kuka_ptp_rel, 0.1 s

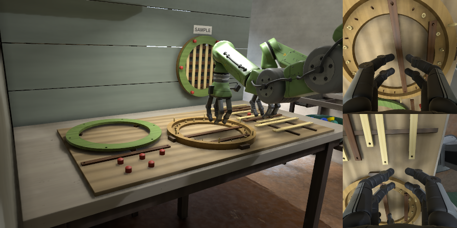R joints 0 -28 88 53 119 148 -45, 462 -198 90, 0 0 -100, -97 26 0, 22, tips 18 -19 147, 18 19 146, -18 19 146, -18 -19 146. L joints -26 30 28 53 123 143 125, 573 -36 74, 1 1 -100, -91 41 0, 23, tips 19 19 147, 18 -19 146, -18 -19 146, -18 20 147. Torso joints 671. Base. Camera 28 810 350, 66 -70 -25, -72 -69 3

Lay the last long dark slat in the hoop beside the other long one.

R: GRIP(22.2)
L: PTP_REL {A1 1.08, A2 -1.05, A3 1.35, A4 -0.21, A5 -0.05, A6 0.08, A7 -5.12}
L: GRIP(22.7)
